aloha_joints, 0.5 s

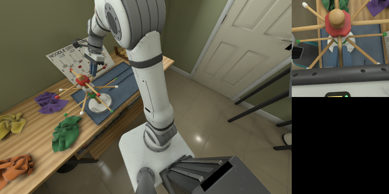R joints -9 16 101 33 73 65, 507 186 275, -19 49 -85, 93 36 0, 9. Torso joints 505. Base. Camera -14 117 673, 48 -26 -84, -47 -88 0
[-0.153, 0.283, 1.757, 0.568, 1.281, 1.140, 0.08, 0.505, 0.000, 0.000, 0.000]

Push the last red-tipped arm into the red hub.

[-0.153, 0.287, 1.755, 0.573, 1.286, 1.141, 0.28, 0.505, 0.000, 0.000, 0.000]
